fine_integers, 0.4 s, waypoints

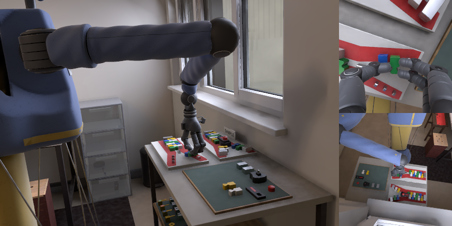R 661 -99 45, 1 0 -100, 10 -99 0, 16, tips 0 -22 159, 15 17 160, -15 16 160. Camera 59 -1309 537, 37 90 -21, 92 -39 -7
66137,-9874,4531,-31342,-1645,-198,1565,0,-2193,15902,1517,1677,16042,-1517,1566,15999

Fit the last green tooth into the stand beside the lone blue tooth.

66153,-9903,4000,-31339,-1637,-200,80,0,-1661,15609,1517,1218,15842,-1517,1218,15813
